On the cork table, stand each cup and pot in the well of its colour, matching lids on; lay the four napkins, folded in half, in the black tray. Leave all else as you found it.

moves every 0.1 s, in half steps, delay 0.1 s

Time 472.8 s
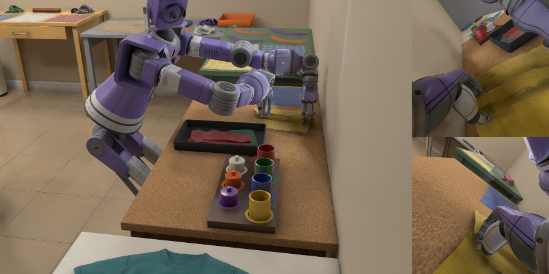C526 R557679675501600501522499598000t517535623i519551624m507546625r487547622e513626589 L600676660500600499515501599052t514487624i521420625m504420625r487419622e537618700

L500510500e503504500
L500510500e502514501
L499510502e502514501
L499510502e502508501
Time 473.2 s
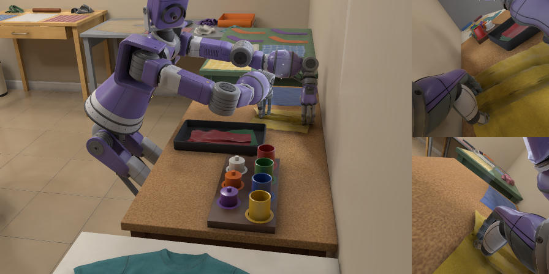C526 R557679675501600501522499598000t517535623i519551624m507546625r487547622e513627589 L600679660500600499515501599052t514487624i521420625m504420625r487419622e537619699

Le501504498
Lt501500500
hold
hold
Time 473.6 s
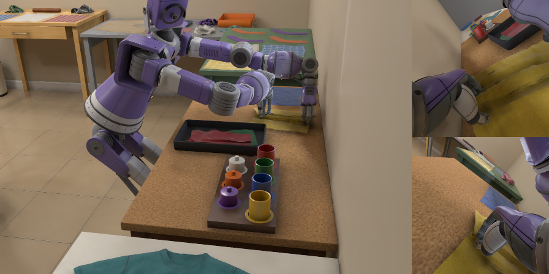C526 R557679675501600501522499598000t517535623i519551624m507546625r487547622e513627589 L600679660501600499515501599052t514487624i521420625m504420625r487419622e537619699

Lt501496500i500503500m500503500r500503500
Lt500495500i500505500m500505500r500505500
Lr500505500
Li500505500m500505500r500505500
Lt501495500i500505500m500505500r500505500
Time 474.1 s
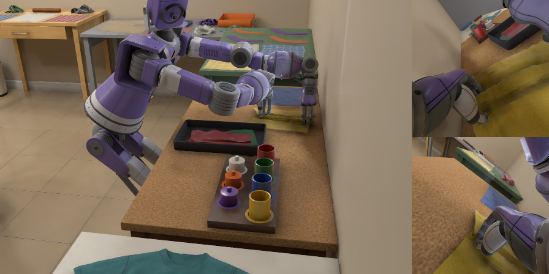C526 R557679675501600501522499598000t517535623i519551624m507546625r487547622e513627589 L600679660501600499515501599047t514486624i521423626m504424625r487424622e537619699

Li500505500m500505500r500505500
Lt501500500i500506500m500505500r500505500
Li500506500m500505500r500505500
Li500506500m500505500r500505500
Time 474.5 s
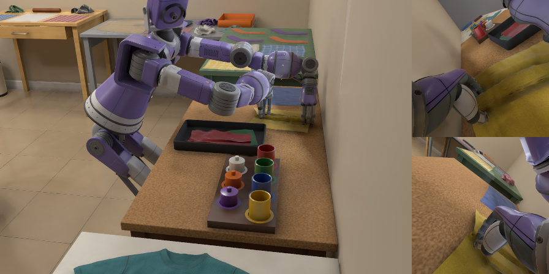C526 R557679675501600501522499598000t517535623i519551624m507546625r487547622e513627589 L600679660501600499515501599042t515485624i521427626m504430625r487430622e537619699

L498508503502500501500i500507499m500505500r500505500
Li500508499m500505500r500505500
Li500502499m500505500r500505500
L500508503m500505500r500505500
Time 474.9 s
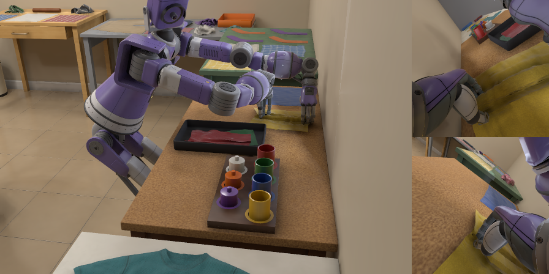C526 R557679675501600501522499598000t517535623i519551624m507546625r487547622e513627589 L599679659500600499515501599036t515485624i521433625m504436625r487436622e537620699

Li500498500m500505500r500505500
Lm500505500r500505500
Li500499500m500505500r500505500
Lm500505500r500506500
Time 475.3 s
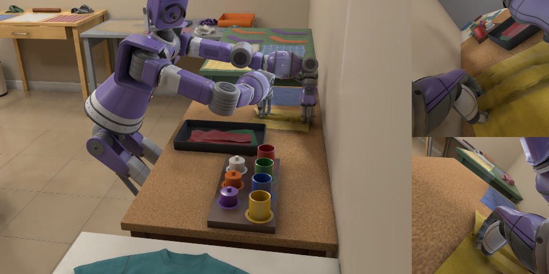C526 R557679675501600501522499598000t517535623i519551624m507546625r487547622e513627589 L599679659500600499515501599034t515485624i521431625m504441625r487442622e537620699

Lm500505500r500506500
Lm500505500r500506500
Li500499500m500505500r500506500
Lm500505500
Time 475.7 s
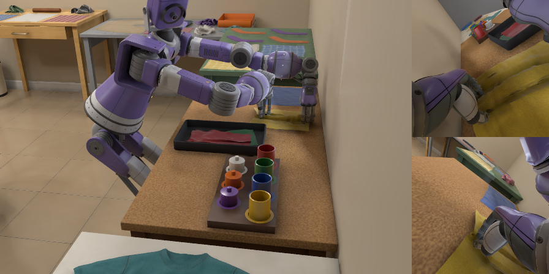C526 R557679675501600501522499598000t517535623i519551624m507546625r487547622e513627589 L600679659501600499515501599032t515485624i521430625m504446625r487449622e537620699

Lm500505500
Li500499500m500505500
Lt500489499i500503500m500501499r500492500
Lt501476496i499510498m500503498
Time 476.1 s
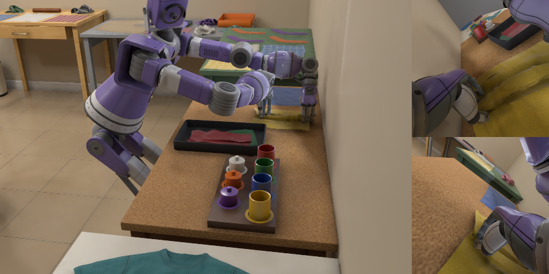C526 R557679675501600501522499598000t517535623i519551624m507546625r487547622e513627589 L600679659501600499515501599029t515485624i521430625m504452625r487453622e537620699

Lt502465491i499516496m501506496r500494500
Lt503469490i499518495m501508496r500499500
Li500513496m501509497r500503500
Lt501485494i500507498r500505500
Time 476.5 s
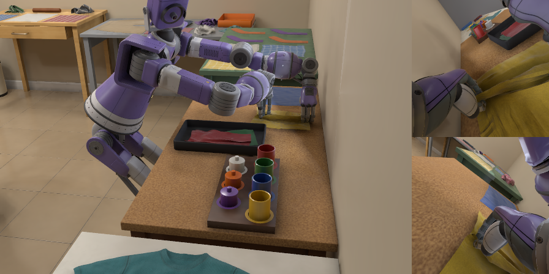C526 R557679675501600501522499598000t517535623i519551624m507546625r487547622e513627589 L599679660500600499515501599000t518459620i520445622m505453623r487446622e537620699

Li500507498
Lt500483493i500509497r500505500
Li500510497
Lt500482493i499511497
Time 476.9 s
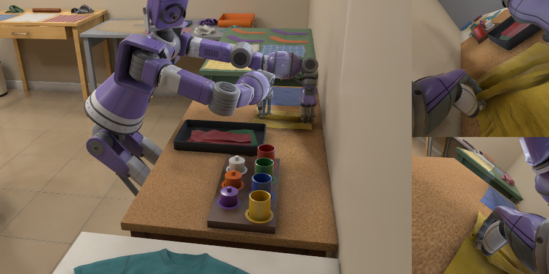C526 R557679675501600501522499598000t517535623i519551624m507546625r487547622e513627589 L599679660500600499515501599000t518458620i521445623m503456623r487451622e537620699

Li499511496
Lt500481492i499512496
Lt501481491i500513495
hold
R498504499 L502502501t501480491
R498498499 L502496501e500504503
R498492499 L500490500e498518506
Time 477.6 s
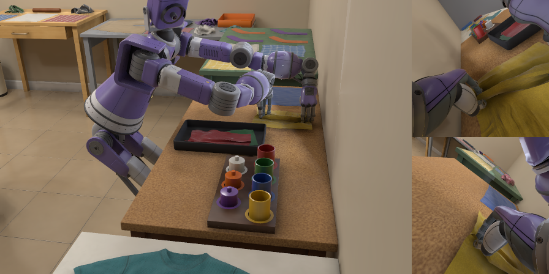C526 R557679675501600501522499598000t517535623i519551624m507546625r487547622e513627589 L600679660500600499515501599000t519458621i522445624m503457624r487453622e537619699

R500486500i500486494m498491495 L497486500e496532512
R500482500 L496482499i498514494e494532511
R498482499 L493484502
R497480498t502525489i503484493 L496480502
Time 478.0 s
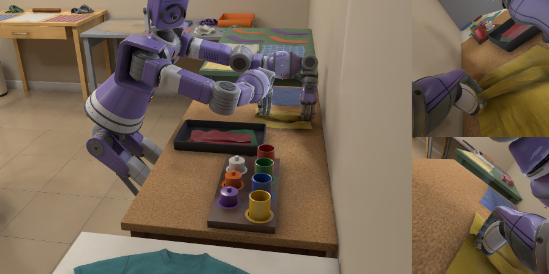C526 R556676675500600501522499598000t517537622i517552624m504544624r487547622e514625588 L599676660500600499515501599000t518457622i521444624m504458623r487453622e536626702

R497478498 L495480504500498500500
R495476496 L493478502500496500500
R494476495499500502500 L492478501500496500500
R494476495e502480494 L492478501500496500500
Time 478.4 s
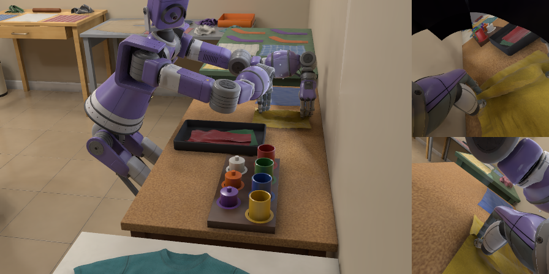C526 R556672674501600501522499598000t517537622i517552625m503543624r487547622e514623587 L598672660500600499513501599000t518457621i521444624m504458623r487453622e535630703

R494478495 L492478504502496501500
R495482496 L495484504502496501500
R497488498 L496486502
R498494499
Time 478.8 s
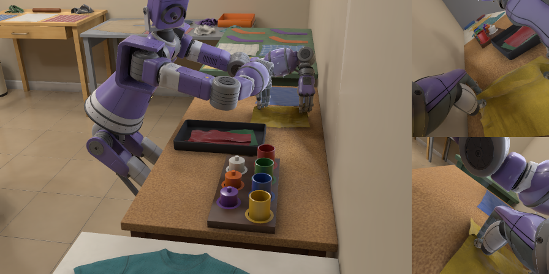C526 R554668673500600501522499598000t517537622i517552625m503543624r487547622e514620586 L597668661500600500511500599000t518457621i521444624m504458623r487453622e534633704

hold
hold
hold
Le502498511
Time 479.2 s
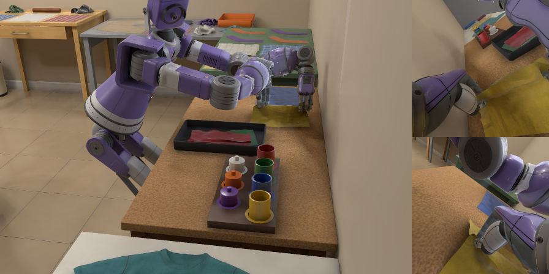C526 R554667673500600501522499598000t517537622i517552625m503543624r487547622e514620585 L596667661500600500510500599000t518457621i521444624m504458623r487453622e534633705

Le505494524
Le507490530
Le507486530
L500500500e507482530
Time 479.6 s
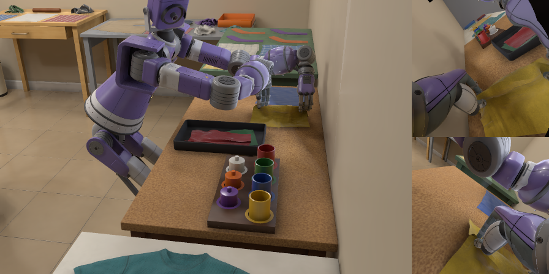C526 R554667673500600501522499598000t517537622i517552625m503543624r487547622e514620585 L596667661500600500510500599000t518457621i521444624m504458623r487453622e535632708

Le506480529
Le505480526
Le505478524
Le505474524
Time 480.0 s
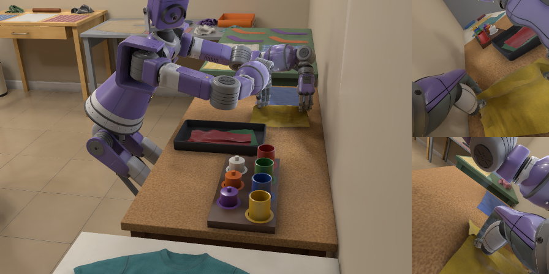C526 R554667673500600501522499598000t517537622i517552625m503543624r487547622e514620585 L596667661500600500510500599000t518457621i521444624m504458623r487453622e537628714

Le506472522
Le506470519
Le504472515
R500498500 Le503470512
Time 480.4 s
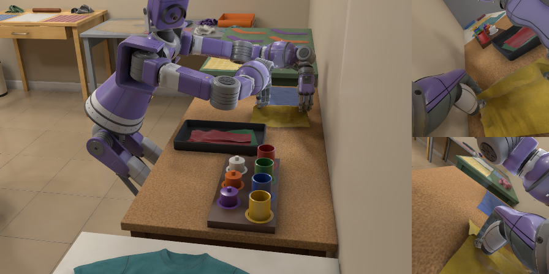C526 R554667673500600501522499598000t517537622i517552625m503543624r487547622e514620585 L596667661500600500510500599000t518457621i521444624m504458623r487453622e538622718

Le503472510
Le504468508
Le504466505
hold
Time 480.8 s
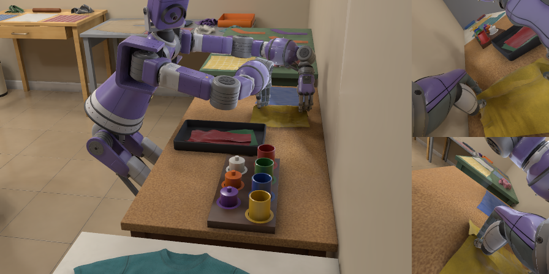C526 R554667673500600501522499598000t517537622i517552625m503543624r487547622e514620585 L596667661500600500510500599000t518457621i521444624m504458623r487453622e539616720

hold
hold
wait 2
R497494500 L498494499
R496488499 L497488500500498500500
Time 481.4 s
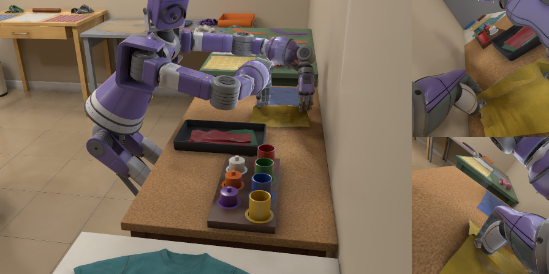C526 R554667673500600501522499598000t517537622i517552625m503543624r487547622e514620585 L596667661500600500510500599000t518457621i521444624m504458623r487453622e539613721

R497482498 L497482500
R495476496 L494476501
R494470498 L494470501500498500500
R492468497498498499500 L494468501
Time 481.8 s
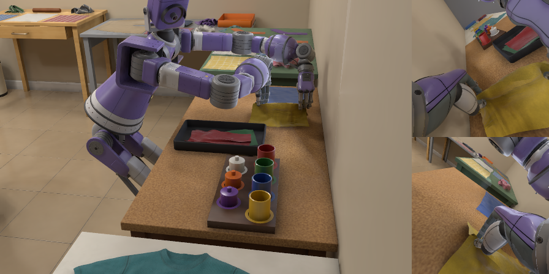C526 R553663673500600501522499598000t517537622i517552625m503543624r487547622e514618585 L596664661500600500509500600000t518457621i521444624m504458623r487453622e539612722

R492468497 L493468500500498500500
R491466496 L490466500500498500500
R488468496 L487468500e498476519
R484470495e497478490 L484470498499498502500
